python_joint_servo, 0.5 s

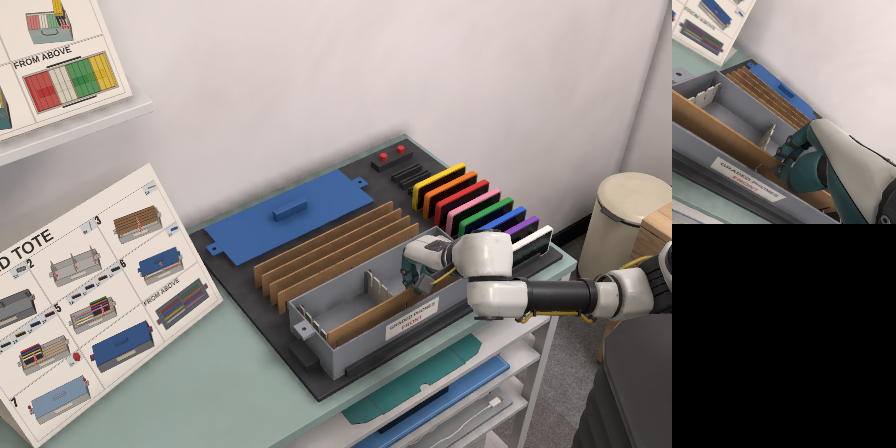R joints -14 19 117 -23 -81 64, 349 -406 112, 8 -14 -99, 55 -82 16, 0, tips 15 42 123, 24 53 126, 6 53 125, -10 43 56, -22 42 51. Torso joints 435. Base. Camera 508 535 1106, -1 -75 -67, -100 3 -1
arm.servo_j([-0.239, 0.327, 2.038, -0.403, -1.416, 1.112])
arm.gripper.move(0.000)
arm.move_thumb(0.015, 0.042, 0.123)
arm.move_index(0.024, 0.053, 0.126)
arm.move_middle(0.006, 0.053, 0.125)
arm.move_ring(-0.010, 0.043, 0.056)
arm.move_little(-0.022, 0.042, 0.051)
torso.move(0.435)
base.move(0.000, 0.000, 0.000)

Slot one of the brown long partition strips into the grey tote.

arm.servo_j([-0.248, 0.308, 1.988, -0.424, -1.359, 1.132])
arm.move_thumb(0.021, 0.082, 0.099)
arm.move_index(0.018, 0.029, 0.113)
arm.move_middle(0.004, 0.034, 0.113)
arm.move_ring(-0.011, 0.043, 0.055)
arm.move_little(-0.021, 0.041, 0.052)
